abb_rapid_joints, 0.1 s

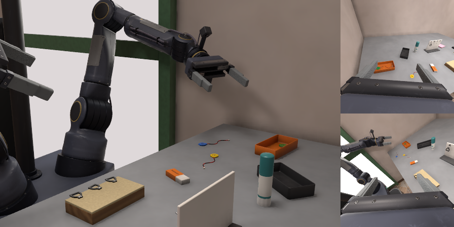R joints 15 -1 -11 79 43 103 109, 384 -275 233, 23 85 -48, 83 -42 -35, 110. L joints -18 -2 -22 109 -121 -23 -89, 534 209 160, 84 -43 -34, -47 -88 -2, 110. Torso joints 280. Camera 936 -723 340, -51 82 -25, 85 53 1
T_ROB_R: MoveAbsJ [15.2,-0.5,-10.9,79.3,43.3,102.5,109.1], vmax, fine, tool0;
T_ROB_R: g_MoveTo 110.0;
T_ROB_L: MoveAbsJ [-18.3,-2.0,-22.0,108.9,-121.4,-23.4,-89.4], vmax, fine, tool0;
T_ROB_L: g_MoveTo 110.0;
Set_torso [280.3];

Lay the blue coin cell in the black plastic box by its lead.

T_ROB_R: MoveAbsJ [15.2,-0.5,-10.9,79.2,43.3,102.6,109.1], vmax, fine, tool0;
T_ROB_L: MoveAbsJ [-15.4,2.8,-24.0,106.1,-132.9,-35.4,-86.1], vmax, fine, tool0;
